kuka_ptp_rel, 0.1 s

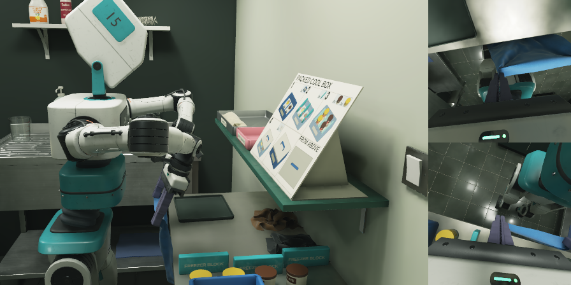R joints 109 50 -117 127 -65 81 57, 254 -200 146, -39 -1 -92, -20 98 7, 2. L joints 97 20 -101 115 -65 78 -88, 247 28 146, -38 -2 -92, 4 -100 0, 4. Torso joints 403. Base. Camera 304 -1348 673, 10 97 -24, 99 -10 1

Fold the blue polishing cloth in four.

R: PTP_REL {A1 0.23, A2 0.19, A3 0.47, A4 -0.68, A5 -1.04, A6 -0.17, A7 -0.57}
R: GRIP(0.0)
L: PTP_REL {A1 0.61, A2 0.18, A3 0.03, A4 -0.32, A5 -1.30, A6 0.24, A7 -0.43}
L: GRIP(6.1)
